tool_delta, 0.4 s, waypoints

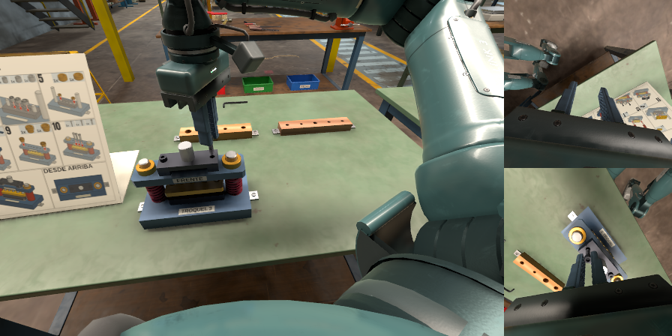R -73 205 302, 1 100 0, -33 0 -94, 12. L -496 143 31, 0 100 -1, -79 0 61, 40. Base. Head -32 43. Camera 381, 0 68 73, 100 0 0

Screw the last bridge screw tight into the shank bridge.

R500500508500500500488 L500500500 B500500500
